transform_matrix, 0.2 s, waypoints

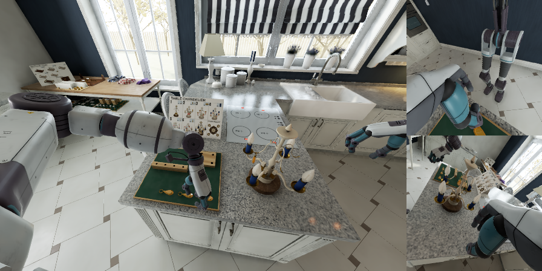R 666 -556 279, 0 0 -100, 38 93 -1, 46, tips 21 25 153, 30 91 154, 6 92 154. L 384 122 123, -13 29 -95, 56 81 17, 22, tips 24 -29 133, 25 -88 136, 9 -54 93. Base. Head 13 40. Camera 129 18 697, 75 17 -64, 22 -98 0
right matrix: -0.926 0.376 -0.002 0.666 0.376 0.926 -0.005 -0.556 0.000 -0.005 -1.000 0.279; gripper: 0.046; thumb: 0.021 0.025 0.153; index: 0.030 0.091 0.154; middle: 0.006 0.092 0.154
left matrix: -0.819 0.560 -0.126 0.384 0.510 0.811 0.285 0.122 0.262 0.169 -0.950 0.123; gripper: 0.022; thumb: 0.024 -0.029 0.133; index: 0.025 -0.088 0.136; middle: 0.009 -0.054 0.093
base: 0.000 0.000 0.000
head: 0.219 0.690

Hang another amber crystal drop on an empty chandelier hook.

right matrix: -0.927 0.376 -0.003 0.666 0.376 0.926 -0.005 -0.556 0.001 -0.006 -1.000 0.278; index: 0.029 0.091 0.155
left matrix: -0.576 0.815 -0.054 0.400 0.795 0.575 0.196 0.168 0.191 0.070 -0.979 0.098; thumb: 0.024 -0.028 0.133; index: 0.025 -0.087 0.135; middle: 0.008 -0.054 0.093
head: 0.217 0.690
